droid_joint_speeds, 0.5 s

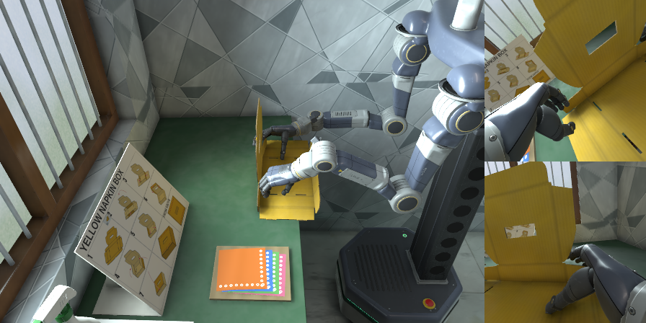R joints 0 5 6 80 82 -32 -40, 576 -107 839, 46 71 -53, 86 -22 46, 96, tips 19 -13 123, 20 99 126, 4 107 125, -12 106 122, -26 95 106. L joints 5 21 0 99 17 -77 -12, 550 177 888, 12 -14 -98, -97 19 -14, 34, tips 15 -22 124, 21 -71 125, 4 -72 125, -12 -72 122, -28 -74 109. Torso joints 574. Base. Camera 560 1091 1730, 8 -78 -62, -100 -6 -6

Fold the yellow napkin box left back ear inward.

[0.00, 0.00, 0.00, 0.00, 0.00, 0.00, 0.00, 0.00, 0.002, -0.001, 0.002, 0.000, 0.000, 0.000, 0.000, 0.000, 0.000, 0.000, 0.000, 0.000, 0.000, 0.000, 0.000, -0.08, 0.05, -0.03, -0.23, -0.28, 0.34, 0.18, 0.65, 0.000, 0.000, 0.000, 0.000, 0.000, 0.000, 0.000, 0.000, 0.000, 0.000, 0.000, 0.000, 0.000, 0.000, 0.000, 0.000, 0.000, 0.000, 0.000]
